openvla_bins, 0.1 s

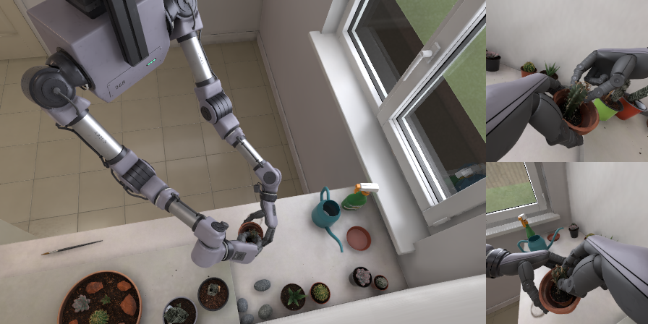R 33 263 1104, 23 -20 95, 89 45 -12, 13, tips 15 32 124, 22 61 126, 5 59 125, -12 42 58, -28 39 52. L 33 266 1156, -68 70 23, -63 -71 32, 74, tips 15 -3 125, 25 -93 125, 5 -91 126, -14 -86 122, -36 -86 109. Base. Camera 2114, 7 -46 -88

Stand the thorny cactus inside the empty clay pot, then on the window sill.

128 128 128 128 128 128 39 128 128 128 128 128 128 128 128 128 128 128 128 128 128 128 128 128 128 128 128 128 158 128 128 128 128 128 128 128 128 128 128 128 128 128 128 128 128 128 128
